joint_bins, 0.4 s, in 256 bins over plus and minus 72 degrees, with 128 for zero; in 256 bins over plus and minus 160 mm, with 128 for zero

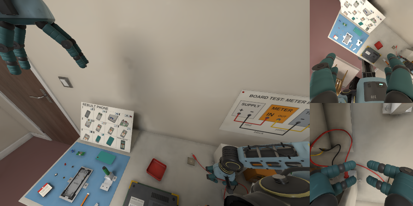R joints 32 103 -87 132 55 -51 -11, 196 -406 897, -8 -8 -99, 56 82 -11, 19, tips 19 -17 109, 19 18 109, -19 18 109, -19 -18 109. L joints 146 8 -123 45 -36 115 -57, 471 121 1464, 0 0 -100, 0 -100 0, 112, tips 19 66 131, 19 -66 131, -19 -66 131, -19 66 131. Torso joints 829. Base. Camera 133 -30 1543, 75 -27 -61, -34 -94 0

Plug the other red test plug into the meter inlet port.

132 109 137 113 143 117 102 44 128 128 128 128 128 128 128 128 128 128 128 128 128 128 128 129 128 128 128 255 128 128 128 128 128 128 128 128 128 128 128 128 128 128 128 128
